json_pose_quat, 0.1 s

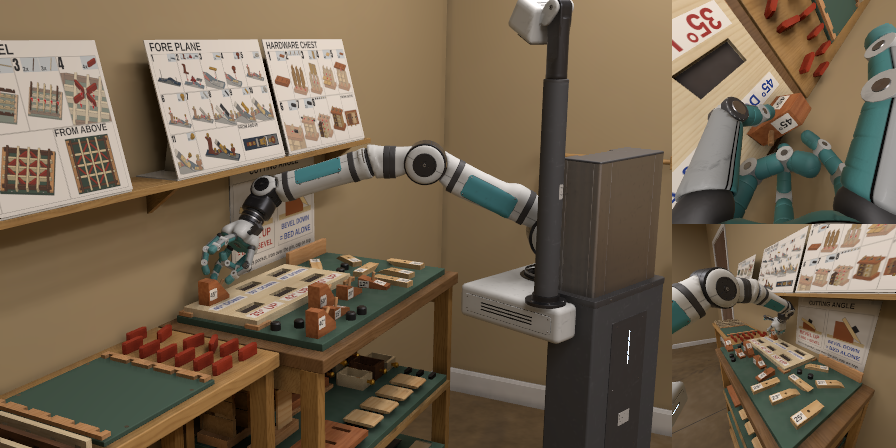R 558 644 917, -14 69 -71, 96 27 8, 46, tips 0 -31 147, 110 -35 131, 18 25 147, -18 25 147, 20 7 93. Base. Camera -1107 1687 1473, 74 -63 -22, -65 -76 0
{"arm": {"position": [0.558, 0.644, 0.917], "rotation": [0.281, -0.546, -0.747, -0.257], "gripper": 0.046, "thumb": [0.000, -0.031, 0.147], "index": [0.110, -0.035, 0.131], "middle": [0.018, 0.025, 0.147], "ring": [-0.018, 0.025, 0.147], "little": [0.020, 0.007, 0.093]}, "base": [0.000, 0.000, 0.000]}

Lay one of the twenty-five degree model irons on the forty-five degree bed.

{"arm": {"position": [0.561, 0.609, 0.918], "rotation": [0.270, -0.542, -0.754, -0.254], "index": [0.111, -0.036, 0.129], "ring": [-0.018, 0.025, 0.146], "little": [0.020, 0.007, 0.094]}}
